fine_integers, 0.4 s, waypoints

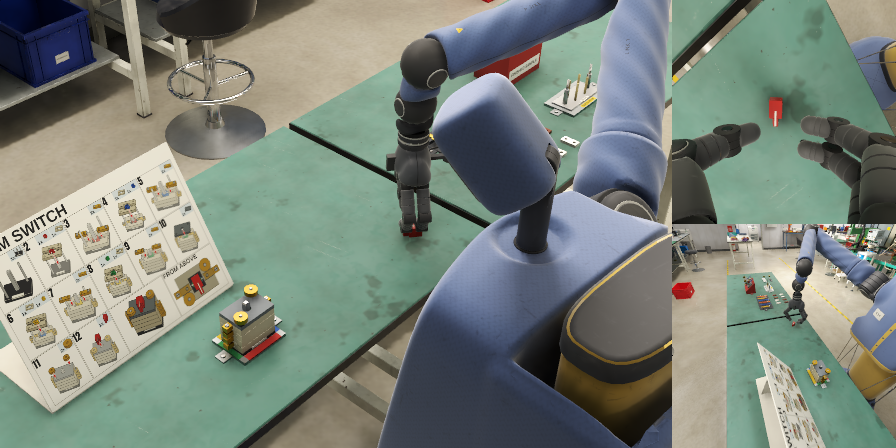R 537 -316 53, -1 2 -100, -81 59 2, 43, tips 0 -38 164, 15 27 160, -15 27 160. Base. Camera -477 835 1236, 57 -54 -62, -69 -73 0
53706,-31618,5269,-14274,27973,275,4264,0,-3832,16441,1517,2709,16032,-1517,2655,16032,0,0,0

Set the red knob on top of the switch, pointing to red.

53633,-33019,3032,-13807,28267,125,3002,0,-2790,15825,1517,2547,16002,-1517,2488,16052,-5,2,-6
